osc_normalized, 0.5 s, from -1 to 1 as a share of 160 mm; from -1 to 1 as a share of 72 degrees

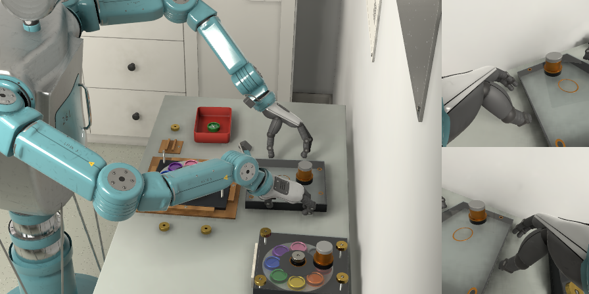R 681 -87 31, 3 42 -91, 100 -7 0, 70, tips 15 4 125, 24 89 126, 6 89 125. L 672 137 30, 5 -41 -91, -99 -13 0, 70, tips 15 -4 124, 23 -89 125, 6 -89 125. Base. Camera 690 -1465 1150, -10 82 -57, 99 12 -1

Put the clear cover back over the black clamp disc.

[-0.001, 0.075, -0.043, 0.000, 0.000, 0.000, -0.46, 0.000, 0.000, 0.000, 0.000, 0.000, 0.000, 0.000, 0.000, 0.000, 0.005, -0.079, -0.044, 0.000, 0.000, 0.000, -0.46, 0.000, 0.000, 0.000, 0.000, 0.000, 0.000, 0.000, 0.000, 0.000, 0.000, 0.000, 0.000]
